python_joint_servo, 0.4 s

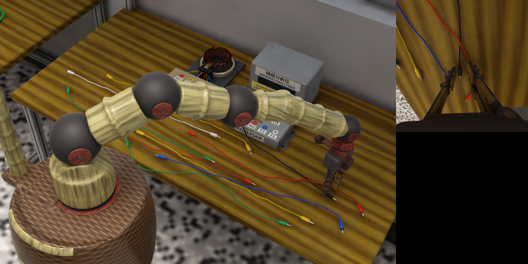R joints 39 67 37 20 0 56 62, 637 -497 45, -1 0 -100, 98 -20 -1, 28. Torso joints 396. Base. Camera -552 -735 1511, 57 37 -73, 55 -84 1
arm.servo_j([0.688, 1.165, 0.640, 0.354, 0.002, 0.982, 1.082])
arm.gripper.move(0.028)
torso.move(0.396)
base.move(0.000, 0.000, 0.000)

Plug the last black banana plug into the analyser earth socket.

arm.servo_j([0.692, 1.212, 0.630, 0.345, 0.002, 0.957, 1.095])
arm.gripper.move(0.020)
